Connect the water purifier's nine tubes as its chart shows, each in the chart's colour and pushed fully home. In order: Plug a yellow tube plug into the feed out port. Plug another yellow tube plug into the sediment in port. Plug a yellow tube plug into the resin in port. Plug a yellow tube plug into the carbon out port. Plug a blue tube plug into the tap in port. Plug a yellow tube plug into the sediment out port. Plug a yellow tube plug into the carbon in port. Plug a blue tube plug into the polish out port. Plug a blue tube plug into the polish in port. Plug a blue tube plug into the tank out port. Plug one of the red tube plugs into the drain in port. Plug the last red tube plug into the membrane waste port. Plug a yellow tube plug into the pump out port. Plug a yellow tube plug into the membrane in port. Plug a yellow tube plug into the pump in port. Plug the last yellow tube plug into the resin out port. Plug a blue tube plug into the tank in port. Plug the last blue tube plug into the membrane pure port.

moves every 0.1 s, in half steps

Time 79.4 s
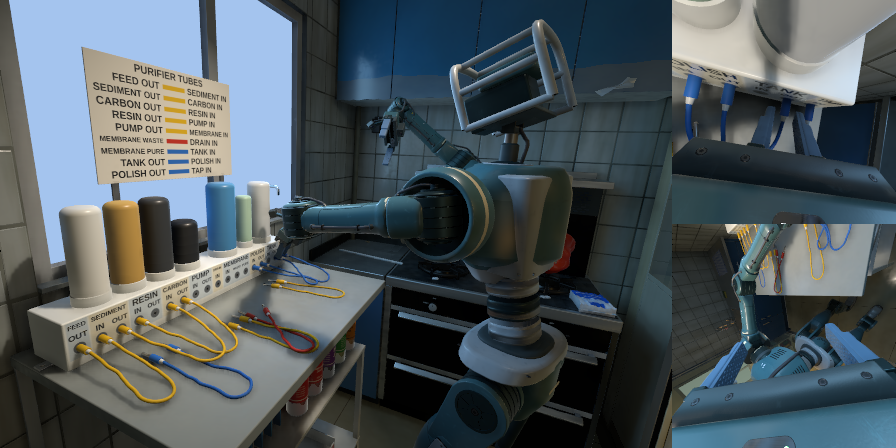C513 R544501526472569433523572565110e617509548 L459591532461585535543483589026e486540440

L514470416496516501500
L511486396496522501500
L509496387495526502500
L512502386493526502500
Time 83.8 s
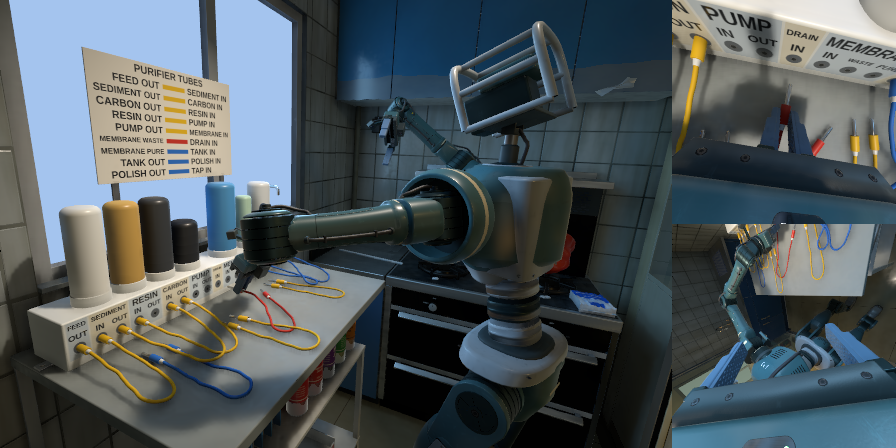C513 R544500525472569433523572565110e617509548 L440596465456587524547500588012e479535380

L456498523502488501500
L473498512
hold
L500500500
L500500500
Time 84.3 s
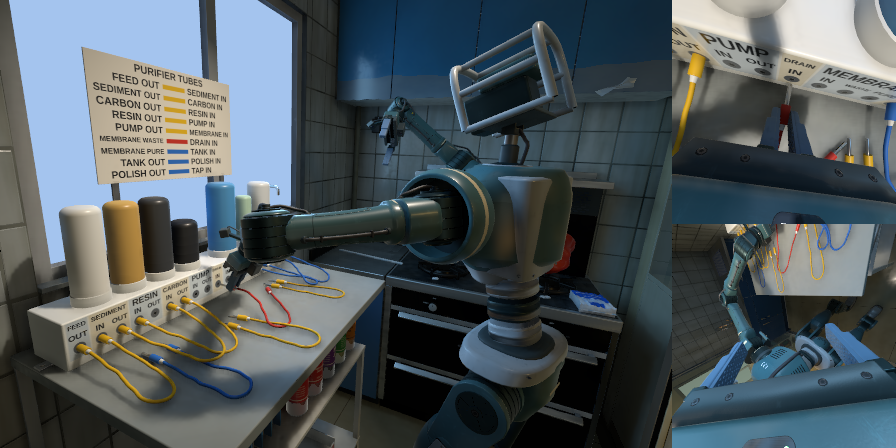C513 R544501525472569433523572565110e617509548 L434596468455586522542499591012e478536385

L497500501
L487500506
L477500511
L469500515499500502500
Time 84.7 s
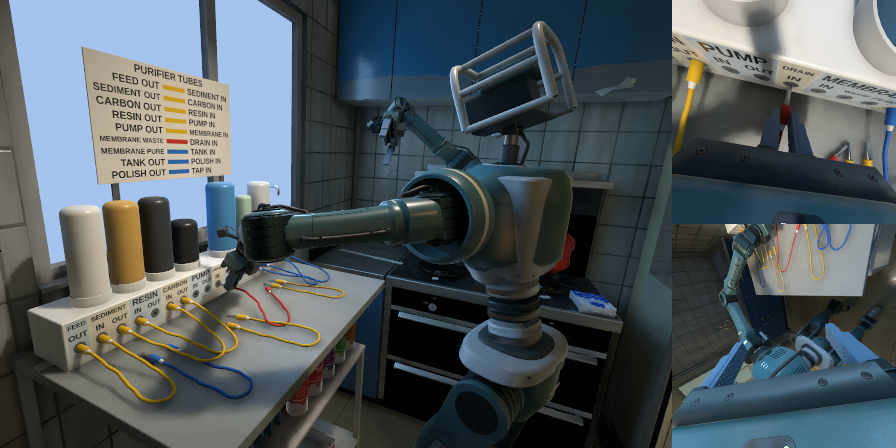C513 R544501525472569433523572565110e617509548 L432596469455586522542499591012e478536387

L467498516501502504500
L467496516502500505500
L460496518504500508500
L457496519
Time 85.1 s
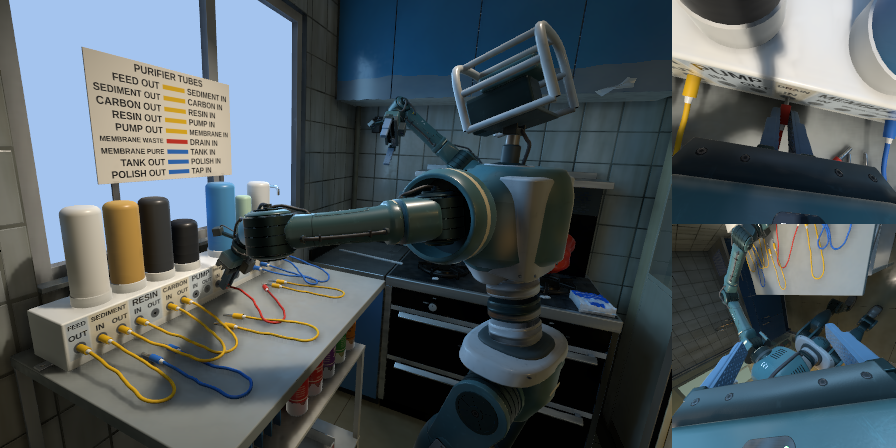C513 R545500525472569433523572565110e617509548 L428596471455587521542500591012e477537390

L452496522
L460496518506500508500
hold
hold
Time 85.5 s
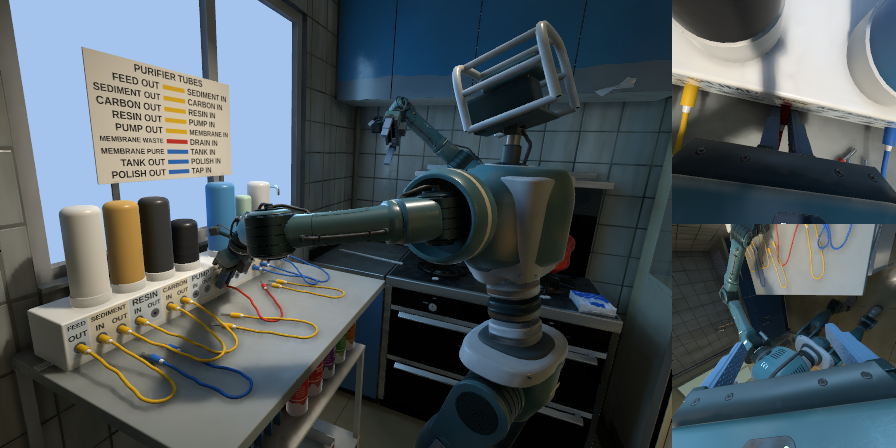C513 R545500525472569433523572565110e617509548 L426596472455587521542500591012e477537392

hold
L485496507504500506500
L498498499503500503500
L502500501
L502500501502500501510
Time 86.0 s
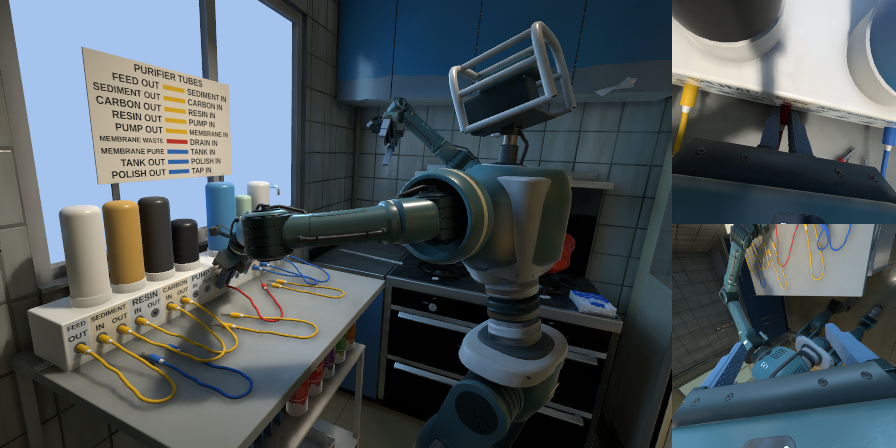C513 R544501526472569433523572565110e617509548 L426596472455586522542500591012e477537391

L502498501502500501509
hold
hold
L501498498
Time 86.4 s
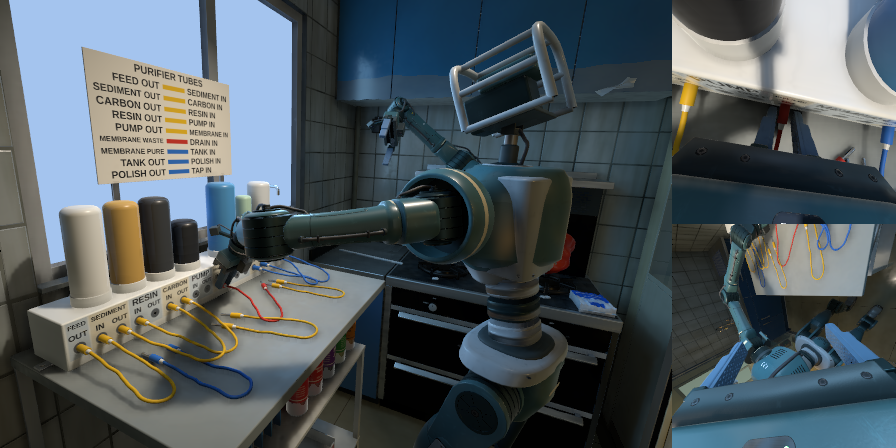C513 R544501526472569433523572565110e617509548 L426596472454586522542499591021e477537391

L510484495500502500500
L523468495499504502500
L535470504501516504500
L542484514502528505500e505486474
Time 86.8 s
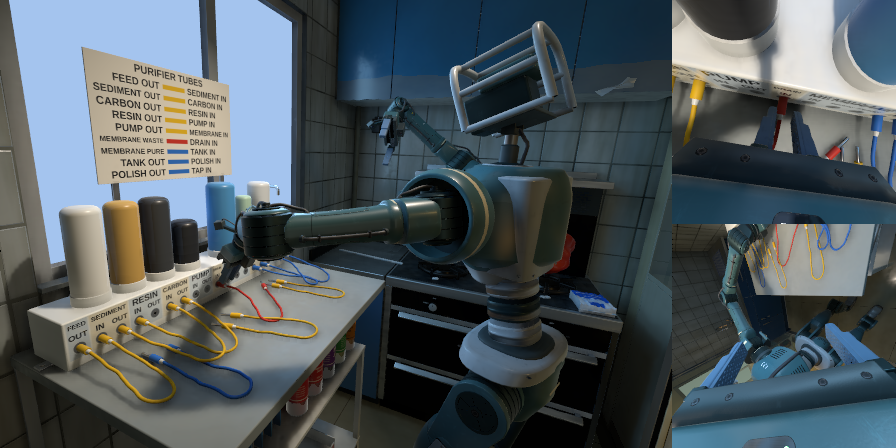C513 R544501525472569433523572565110e617509548 L431591472454585525547500588021e478536387

L543496521504534506500
L542498525506536506500
L544500526506538506500
L545500524508538507500
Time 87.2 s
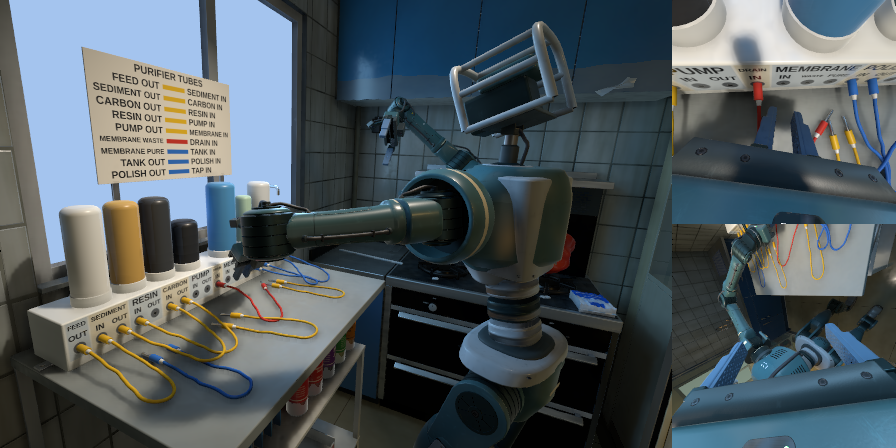C513 R544501526472569433523572565110e617509548 L440590477458582539568500574021e479535383

L545502524508536507500
L545504524508536507500
L544508526509538505500
L543514523509536505500
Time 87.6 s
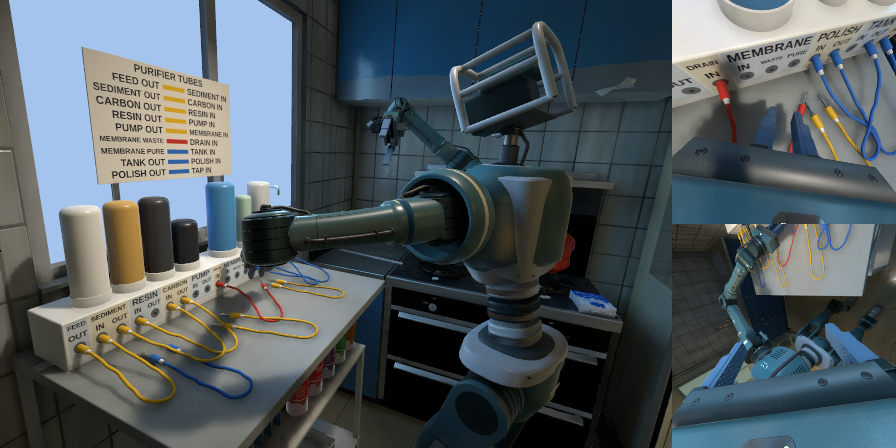C513 R544501526472569433523572565110e617509548 L449591482466577554585500553021e480535379

L536516519507530504500
L527514514506522502500
L514506509502512501500
hold
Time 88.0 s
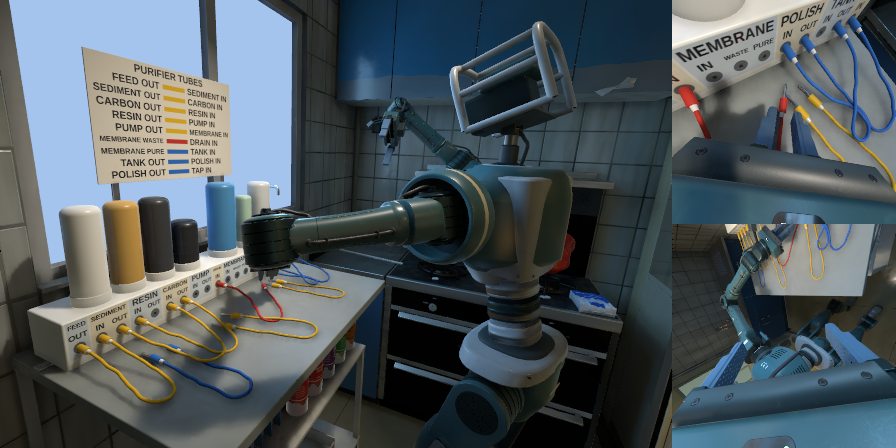C513 R544501525472569433523572565110e617509548 L455594485474574562593500538021e480536378

L500500500500502500500
hold
hold
L493520514495508496505
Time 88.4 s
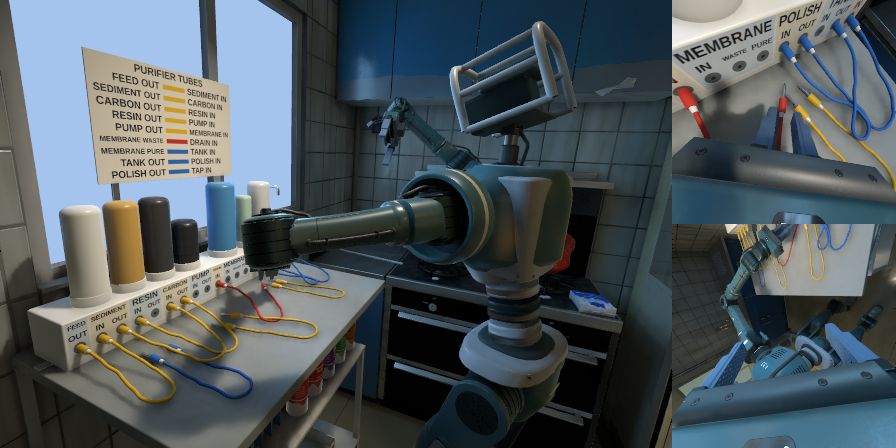C513 R544501525472569433523572565110e617509548 L455593485475574562593500537021e480536378

L486540527491514495500
L486550527493514496500
L493548514494510498500
L496530505
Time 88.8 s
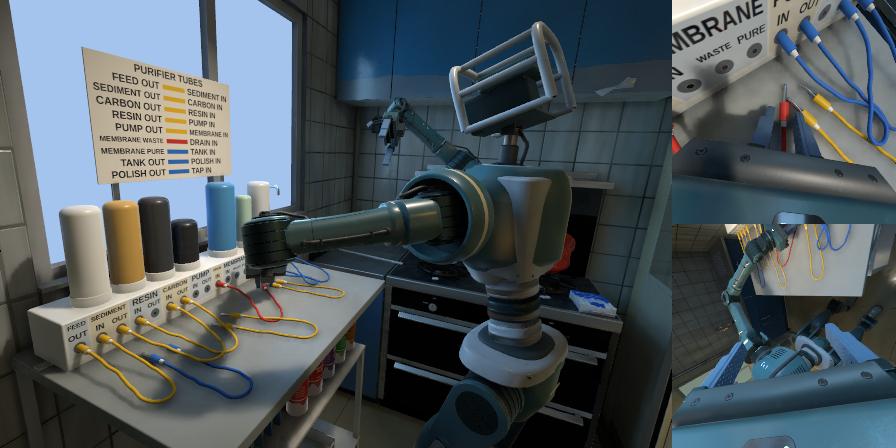C513 R544501526472569433523572565110e617509548 L452603489483578560596499529026e478539386

hold
L500504500500500500500
L500504500500500500474
hold
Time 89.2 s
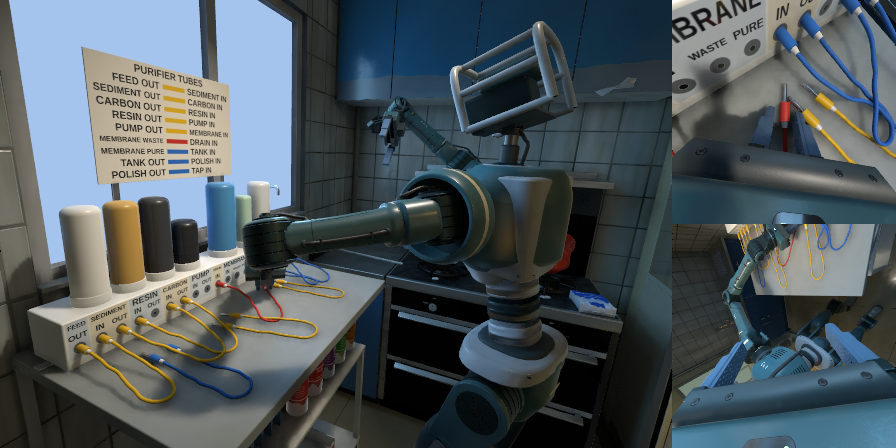C513 R544500525472569433523572565110e617509548 L452604490483578561596499528026e478540386

hold
hold
L502500501
L502482501
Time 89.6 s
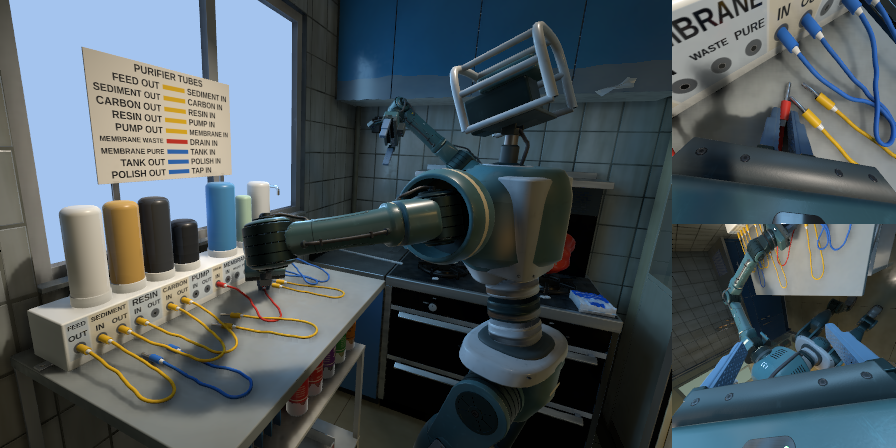C513 R544501525472569433523572565110e617509548 L452604490483578560596499528012e478540386

L500466500498496499500e499482496
L497466497500484500500e499482496
L496480492500472500500
L496492492500464500500
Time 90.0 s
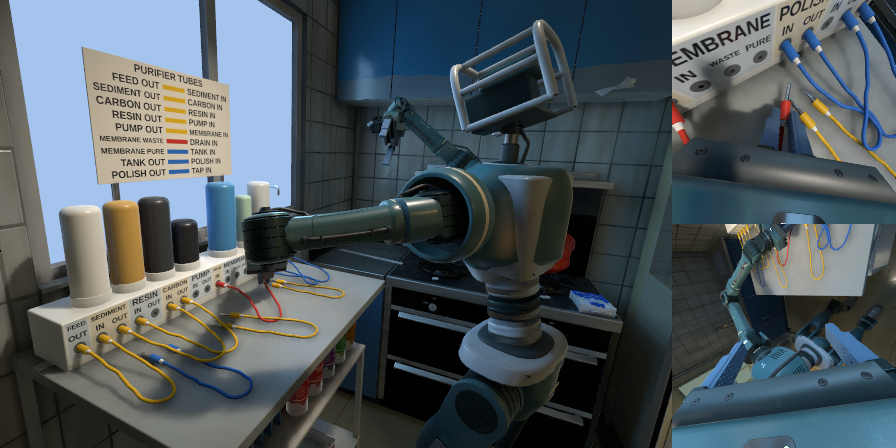C513 R544501525472569433523572565110e617509548 L452598489477578558593499538012e478537386

L494492492500462500500
L494494492500462500500
L494496492500462500500
L497498490500460500500
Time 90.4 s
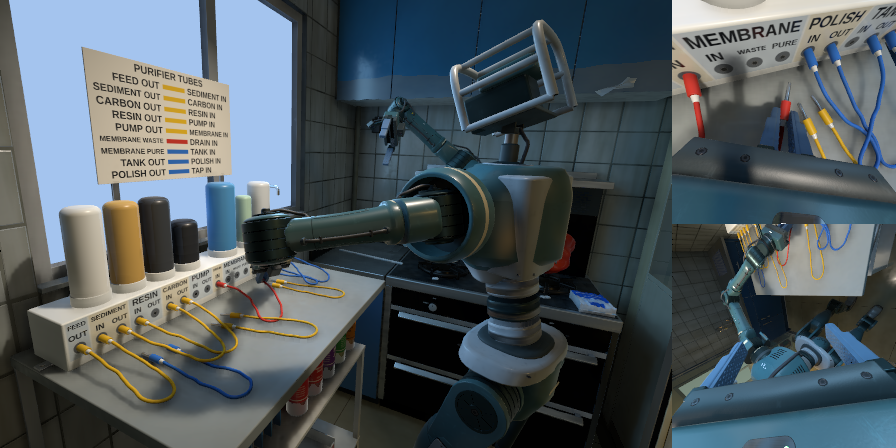C513 R544501525472569433523572565110e617509548 L451597487462578549579499562012e478538387

L495496490500460500500
L494496492500462500500
L494498492500462500500
L493498491500462500500e495500526
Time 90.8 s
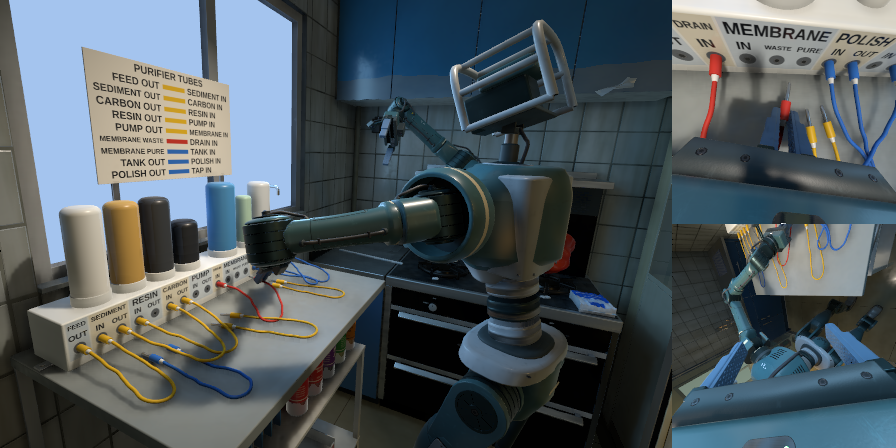C513 R544501525472569433523572565110e617509548 L450596485450578537558499581012e478540391

L487496495500464500500
L473496505500476500500
L464498513498488499500
L473500510500496500500
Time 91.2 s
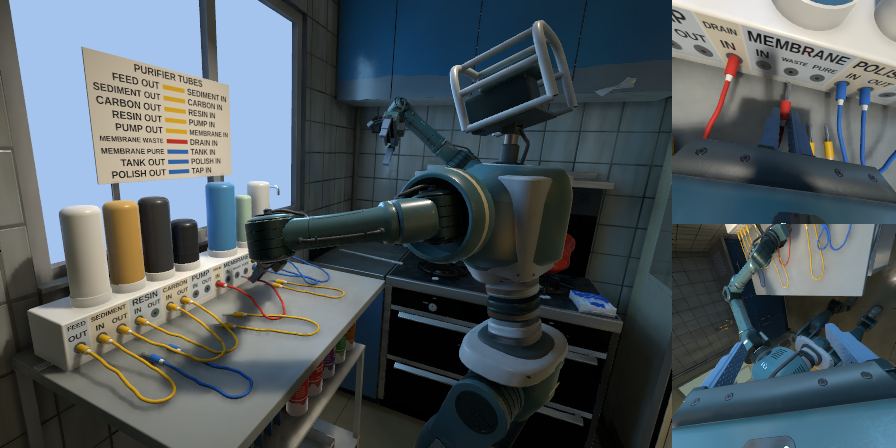C513 R544501525472569433523572565110e617509548 L445596486445579527543499591012e477540397

L488500504500498500500
hold
hold
hold
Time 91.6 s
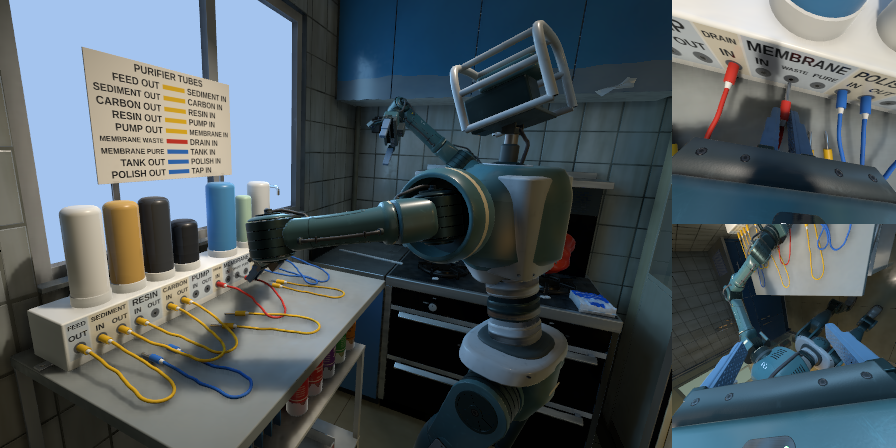C513 R544501525472569433523572565110e617509548 L443596486444579526542499591012e477540398

hold
hold
L502498501501502503500
L499498502503502503500
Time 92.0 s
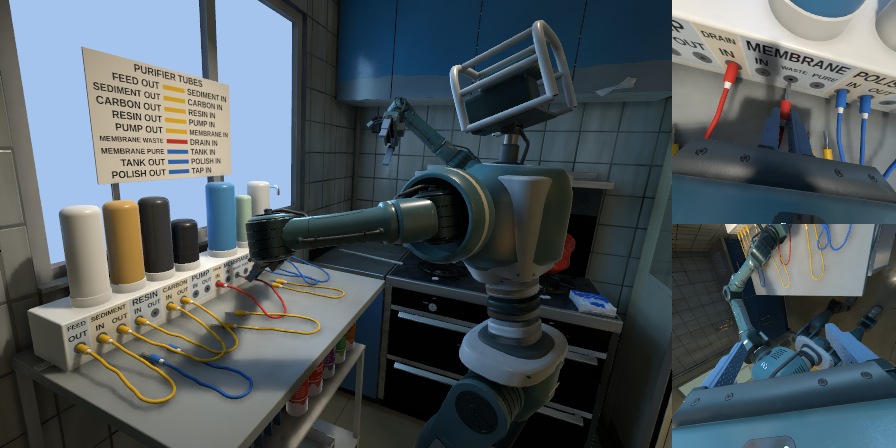C513 R544501525472569433523572565110e617509548 L443596486444578527542499591012e477540398

L490498505503502503500
L478498509
L470498513501500503500
L467498516501500504500
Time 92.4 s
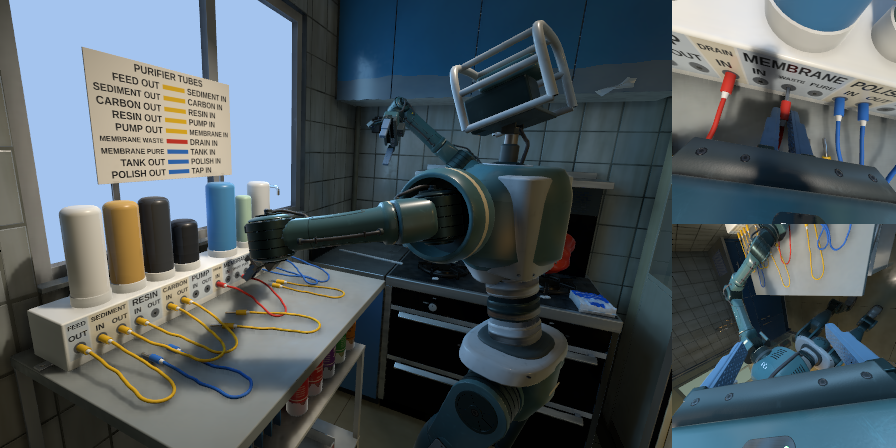C513 R544501525472569433523572565110e617509548 L440596488443577528543498590012e477541399

L465496515502500505500
L463496517504500508500
L460494518
L463494517
